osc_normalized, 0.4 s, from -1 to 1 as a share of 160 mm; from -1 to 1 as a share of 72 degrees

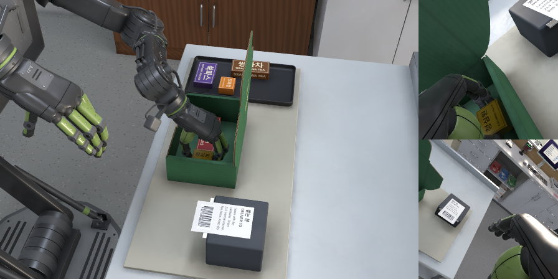R 370 -365 363, 0 0 -100, 100 0 0, 96, tips 15 -12 123, 21 106 124, 4 106 125, -13 107 122, -28 104 102. L 531 -71 44, 0 1 -100, -100 0 0, 41, tips 15 -18 124, 24 -74 126, 7 -74 125, -10 -42 56, -22 -42 51. Base. Camera 676 -918 925, -11 71 -69, 99 16 1

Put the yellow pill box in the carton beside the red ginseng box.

[0.000, 0.000, 0.000, 0.000, 0.000, 0.000, -1.00, 0.000, 0.000, 0.000, 0.000, 0.000, 0.000, 0.000, 0.000, 0.000, 0.000, 0.000, 0.000, 0.000, 0.000, 0.000, -0.002, -0.002, -0.051, 0.000, 0.000, 0.000, 0.44, 0.000, 0.000, 0.000, 0.000, 0.000, 0.000, 0.000, 0.000, 0.000, 0.000, 0.000, 0.000, 0.000, 0.000, 0.000, 0.000, 0.000, 0.000]
